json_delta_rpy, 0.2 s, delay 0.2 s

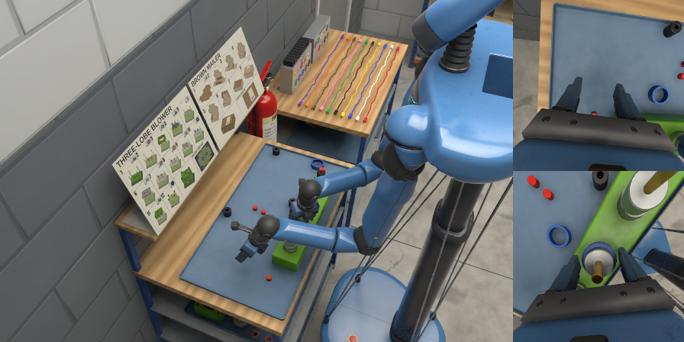R 386 97 111, 16 -18 -97, -74 -67 0, 70. L 513 328 127, 42 -4 -91, -8 -100 0, 58. Base. Camera 41 1214 1557, 30 -63 -71, -91 -41 -2

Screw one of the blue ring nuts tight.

{"right": {"position": {"x": -0.6, "y": -0.8, "z": -0.8}, "rotation": {"roll": 2.3, "pitch": 4.2, "yaw": 18.3}}}
